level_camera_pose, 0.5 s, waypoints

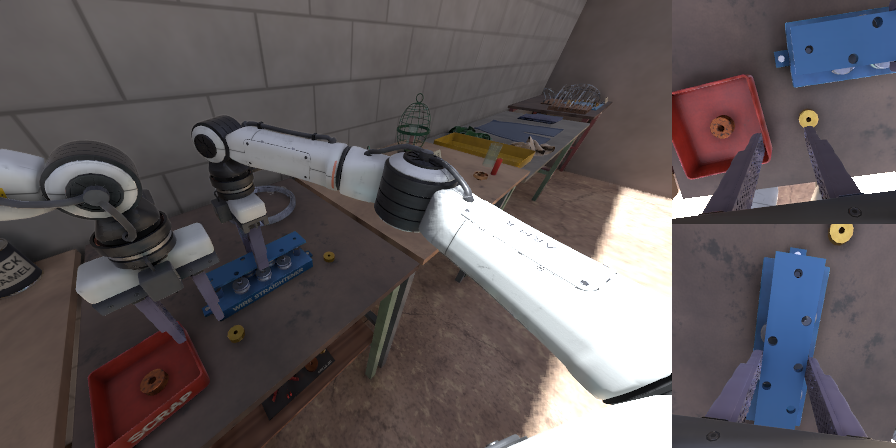R -180 369 359, 0 100 0, 64 0 -77, 50. L -228 356 195, 0 100 0, 77 0 64, 48. Base. Camera 1307, 0 61 79, 100 0 0
R455592340500600500564500423050 L443589299500600500577500564048 B500500500

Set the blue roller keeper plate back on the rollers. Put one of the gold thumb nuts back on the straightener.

R455593340500600500564500423040 L443589299500600500576500564048
